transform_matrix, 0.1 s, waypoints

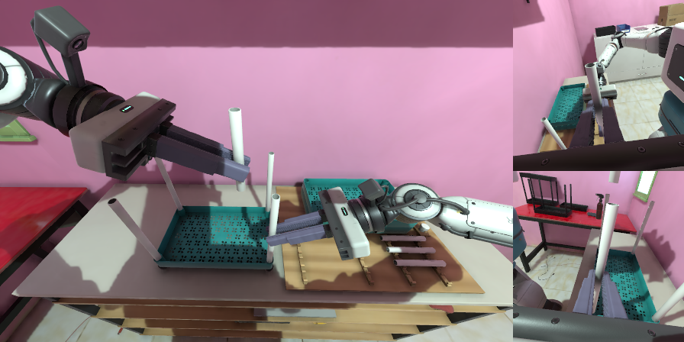R 353 -36 172, 1 90 -43, 100 -1 0, 13. L 354 25 360, -1 -91 -42, -100 1 1, 13. Base. Head 0 40. Camera 155 0 517, 77 0 -64, 0 -100 0
right matrix: 0.009 1.000 0.012 0.353 0.426 -0.015 0.905 -0.036 0.905 -0.003 -0.426 0.172; gripper: 0.013
left matrix: 0.000 -1.000 -0.012 0.354 -0.420 0.011 -0.908 0.025 0.908 0.005 -0.420 0.360; gripper: 0.013
base: 0.000 0.000 0.000
head: 0.001 0.691

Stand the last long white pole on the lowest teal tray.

right matrix: 0.008 1.000 0.013 0.353 0.433 -0.015 0.901 -0.036 0.901 -0.002 -0.433 0.168; gripper: 0.000
left gripper: 0.000
base: 0.000 0.000 -0.001
